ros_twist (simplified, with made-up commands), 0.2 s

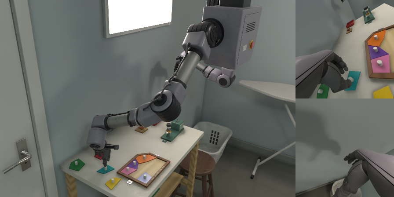R 480 -387 1079, 6 1 -100, 78 -62 4, 96, tips 15 -12 123, 26 105 124, 5 106 125, -16 106 122, -40 102 103. L 317 531 903, 1 0 -100, -60 80 0, 25, tips 15 -27 124, 22 -67 126, 5 -67 125, -11 -40 66, -27 -38 59. Base. Camera -421 1203 1671, 55 -73 -41, -80 -61 2

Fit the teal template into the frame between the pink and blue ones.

right_twist: {linear: {x: 0.000, y: 0.000, z: 0.000}, angular: {x: 0.00, y: 0.00, z: 0.00}}
right_gripper: {position: 0.096}
right_thumb: {thumb_x: 0.000, thumb_y: 0.000, thumb_z: 0.000}
right_index: {index_x: 0.000, index_y: 0.000, index_z: 0.000}
right_middle: {middle_x: 0.000, middle_y: 0.000, middle_z: 0.000}
right_ring: {ring_x: 0.000, ring_y: 0.000, ring_z: 0.000}
right_little: {little_x: 0.000, little_y: 0.000, little_z: 0.000}
left_twist: {linear: {x: 0.009, y: 0.012, z: -0.011}, angular: {x: -0.01, y: 0.01, z: -0.17}}
left_gripper: {position: 0.025}
left_thumb: {thumb_x: 0.000, thumb_y: 0.000, thumb_z: 0.000}
left_index: {index_x: 0.000, index_y: 0.000, index_z: 0.000}
left_middle: {middle_x: 0.000, middle_y: 0.000, middle_z: 0.000}
left_ring: {ring_x: 0.000, ring_y: 0.000, ring_z: 0.000}
left_little: {little_x: 0.000, little_y: 0.000, little_z: 0.000}
cmd_vel: {linear: {x: 0.000, y: 0.000}, angular: {z: 0.00}}
